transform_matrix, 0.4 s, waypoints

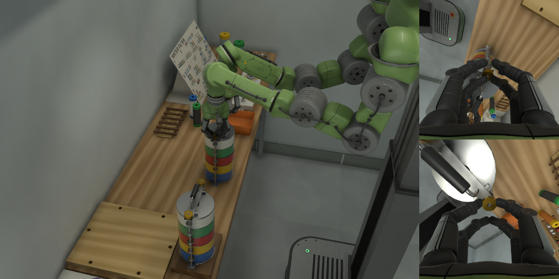R 560 -79 259, 0 0 -100, 76 -65 0, 18, tips 18 -17 147, 18 18 147, -18 6 143, -18 -6 143. L 568 85 272, 2 -2 -100, 94 34 1, 6, tips 19 11 147, 18 -10 146, -18 -10 146, -18 11 147. Base. Camera 293 1244 1224, 19 -75 -63, -97 -24 -1
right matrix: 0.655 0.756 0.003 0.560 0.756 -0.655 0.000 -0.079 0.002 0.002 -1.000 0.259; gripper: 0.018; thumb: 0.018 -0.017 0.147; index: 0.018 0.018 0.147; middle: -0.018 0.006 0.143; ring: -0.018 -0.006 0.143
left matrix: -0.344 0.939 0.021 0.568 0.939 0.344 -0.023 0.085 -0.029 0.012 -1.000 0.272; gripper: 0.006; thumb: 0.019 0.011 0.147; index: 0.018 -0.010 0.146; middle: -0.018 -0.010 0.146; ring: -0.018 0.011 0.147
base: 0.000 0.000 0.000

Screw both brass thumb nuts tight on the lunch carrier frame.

right matrix: 0.731 0.682 -0.006 0.560 0.682 -0.731 0.001 -0.080 -0.004 -0.005 -1.000 0.257; gripper: 0.004; thumb: 0.019 -0.004 0.142; index: 0.017 -0.001 0.139; middle: -0.018 0.000 0.140; ring: -0.018 0.000 0.140
left matrix: -0.350 0.937 0.000 0.566 0.937 0.350 -0.002 0.086 -0.001 0.000 -1.000 0.253; index: 0.018 -0.011 0.146; middle: -0.018 -0.023 0.152; ring: -0.018 0.021 0.150
